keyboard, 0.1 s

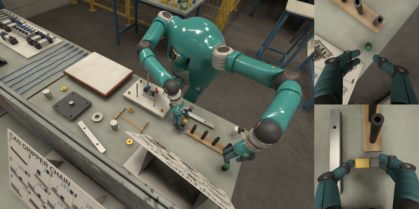R 209 738 461, 41 88 -25, -52 0 -85, 58, tips 0 -38 145, 12 37 146, -12 37 146. L 374 643 235, 1 100 -1, 100 -1 -3, 29, tips 0 24 145, 12 -23 146, -12 -23 147. Base. Camera 765, 7 79 61, 100 -8 0

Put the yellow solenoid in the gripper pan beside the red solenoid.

R> a1 w1 x4 thumb 0 7 0 index 0 -7 0 middle 0 -7 0 L> d1 f2 s1 z6 thumb 0 5 0 index 0 -6 0 middle 0 -5 0
